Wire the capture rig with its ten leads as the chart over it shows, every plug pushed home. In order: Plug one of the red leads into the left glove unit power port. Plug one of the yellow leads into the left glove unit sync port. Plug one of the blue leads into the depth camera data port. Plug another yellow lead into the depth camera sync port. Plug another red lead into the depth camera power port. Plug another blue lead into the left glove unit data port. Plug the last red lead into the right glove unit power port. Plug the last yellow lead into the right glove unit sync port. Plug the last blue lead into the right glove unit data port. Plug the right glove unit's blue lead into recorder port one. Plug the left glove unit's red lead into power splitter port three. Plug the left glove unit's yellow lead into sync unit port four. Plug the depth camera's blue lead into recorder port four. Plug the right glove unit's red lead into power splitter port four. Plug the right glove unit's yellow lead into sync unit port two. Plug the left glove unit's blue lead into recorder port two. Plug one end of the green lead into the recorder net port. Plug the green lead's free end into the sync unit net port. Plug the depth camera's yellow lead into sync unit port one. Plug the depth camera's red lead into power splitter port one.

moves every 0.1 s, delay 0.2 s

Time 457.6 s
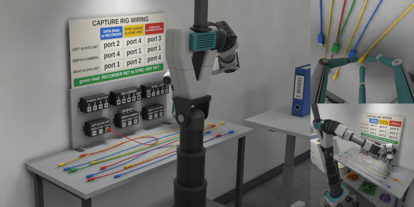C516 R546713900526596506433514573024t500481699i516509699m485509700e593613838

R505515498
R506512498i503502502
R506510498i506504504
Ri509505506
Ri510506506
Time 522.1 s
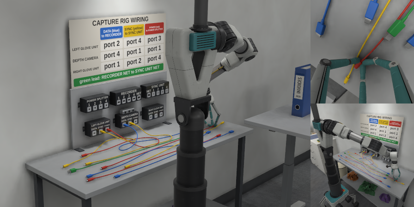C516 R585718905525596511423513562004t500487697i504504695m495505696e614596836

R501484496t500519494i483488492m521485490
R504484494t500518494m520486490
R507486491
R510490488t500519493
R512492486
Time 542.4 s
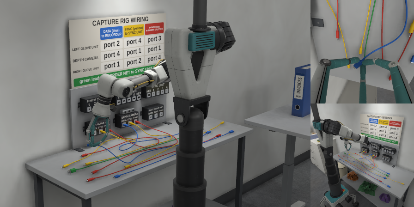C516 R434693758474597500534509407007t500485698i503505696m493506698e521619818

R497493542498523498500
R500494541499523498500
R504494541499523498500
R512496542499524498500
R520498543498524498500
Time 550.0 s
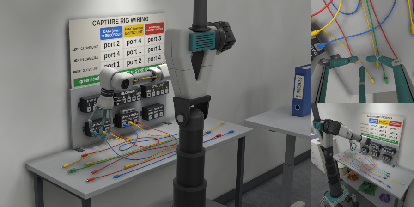C516 R438690773480598506500506400024t500481699i516509699m484509700e527620822

R500504440501477502500
R499504440502476501500
R499504440502476501500
R499504443502477502500
R500504447501477502500
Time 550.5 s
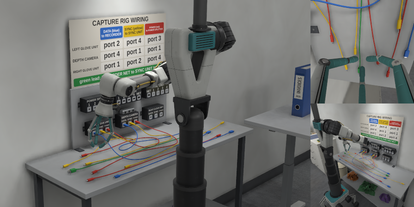C516 R438693747476597500534509407024t500481699i516509699m484509700e517622814

R500505453501477502500
R500506459501478502500
R500510462501481501500
R500517461501485501500
R500522463501489501500
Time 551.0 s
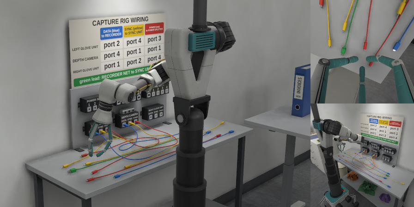C516 R438695728474597495561512421024t500481699i516509699m484509700e511622807

R500525470501491501500
R499520482500493501500
R500512491
hold
hold
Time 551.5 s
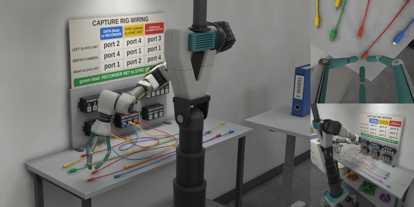C516 R438704716475596492572513432024t500481699i516509699m484509700e506625798

hold
R501509498501501500500
R502519498
R502526498
R501525499500501500500
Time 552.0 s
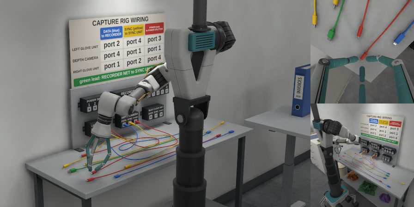C516 R439707715474596492572513432024t500481699i516509699m484509700e507626797

R500523499
R499521500
R499519499
R499516499
R499513500i505503503
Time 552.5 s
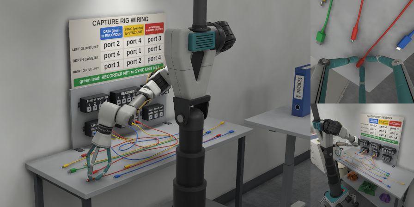C516 R439716715474596492571513431022t500481699i513508698m484509700e509630795

R499511500i508505505
Ri511507506
Ri512508507m499501501
Ri514509508
Ri516510508
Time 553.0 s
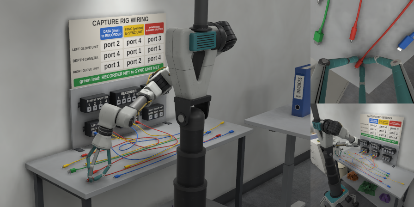C516 R439717715474596492572513431018t500481699i508504695m485509699e509631794

Rt500504501i505504506m503499501
Ri504503505
Rt500505500i503502504m504498500
Rt500507499i502501503m504497500
Rt500502499i506503503m504497500
Rm504497500
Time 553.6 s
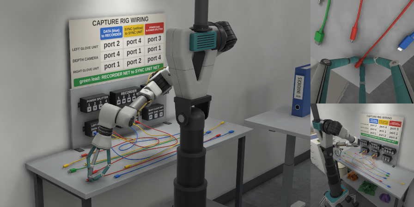C516 R438717715473596492571514431014t500484700i507504696m486508699e509631794

Rm504498500
Rt500501500
Rt500500501m504499501
Ri506505504
hold
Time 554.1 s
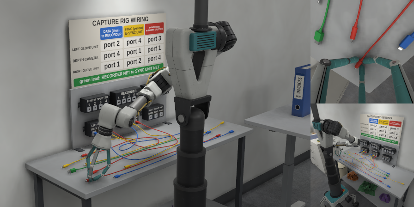C516 R438717715473596492571514431013t500483699i507503696m488506699e509631794

Rm504498501
Rt500500499m505498500
hold
hold
hold
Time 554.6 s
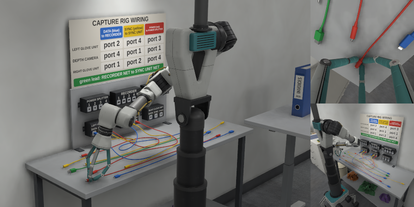C516 R438717715473596491572513431013t500482699i508503696m489505699e509631794

Rt500500501
hold
hold
Rt500500499m501501500
Rt500512496i492497499m514493495
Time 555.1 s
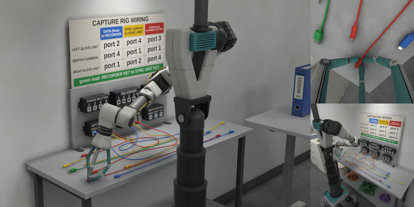C516 R438717715473596491572513431013t500482700i508503696m489505699e509631794

Rt500524491i479490491m528485487
Rt500532486i470484484m538480479
Rt500530487m534481481
Rt500529488
hold
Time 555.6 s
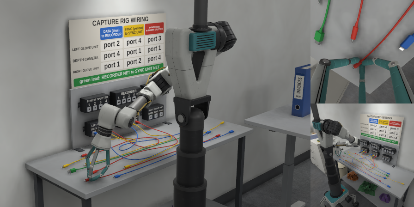C516 R438718715473596492571514431004t500486697i502504695m494503696e509631794

R502508501
R502505501
R502503501
R502500501
R502496501
R502493500
R501488499t500525491i477484488m529483485
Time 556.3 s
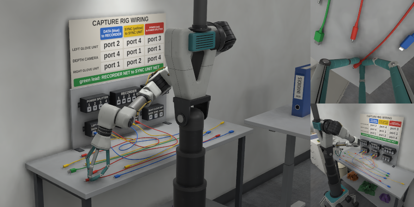C516 R438718715474596492571513431004t500486697i502504695m494503696e509631794

R501485499t500519494i484488493m522486490
R500482499i484488492m522486489
R500479499i483487491
R500477499
R500475499
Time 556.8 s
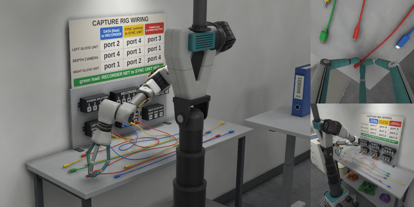C516 R438711715474596492571513431004t500486698i503504696m495504697e508628796

R500479499
hold
R500494499
hold
hold
